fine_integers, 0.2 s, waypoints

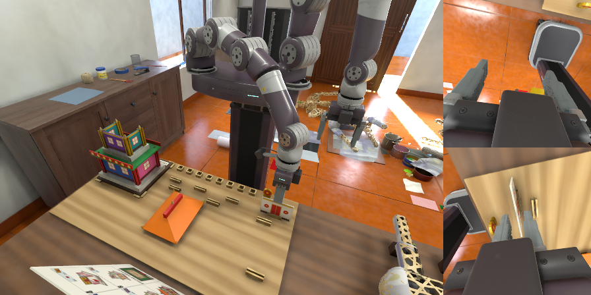R 364 251 844, 5 0 -100, 100 0 5, 24. L 165 375 983, 1 1 -100, 0 -100 -1, 94. Base. Camera 893 280 1384, -75 -33 -58, -41 91 1
36358,25095,84399,22028,21929,563,2395,16470,37539,98285,-31346,18,-125,9400,0,0,0

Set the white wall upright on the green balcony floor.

36407,25108,83986,22038,21930,581,2394,16492,37548,98281,-31330,18,-118,9400,5,0,-1
